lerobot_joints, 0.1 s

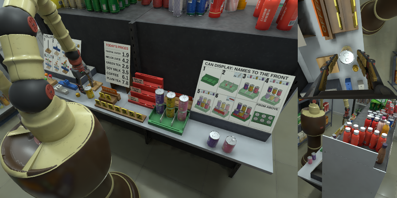R joints -53 35 23 104 -1 18 -47, 339 410 953, 0 0 -100, -98 -19 0, 70. Torso joints 412. Base. Camera 33 -592 1702, 48 54 -69, 70 -71 -6
{"j1.pos": -53.2, "j2.pos": 34.8, "j3.pos": 22.6, "j4.pos": 104.4, "j5.pos": -1.0, "j6.pos": 17.9, "j7.pos": -47.1, "grip.pos": 53, "t1.pos": 412.3, "forward.pos": 0.0, "left.pos": 0.0, "turn_left.pos": 0.0}

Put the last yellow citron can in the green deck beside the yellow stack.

{"j1.pos": -53.0, "j2.pos": 34.8, "j3.pos": 22.6, "j4.pos": 104.3, "j5.pos": -0.9, "j6.pos": 18.1, "j7.pos": -47.3, "grip.pos": 34, "t1.pos": 412.3, "forward.pos": 0.0, "left.pos": 0.0, "turn_left.pos": 0.0}
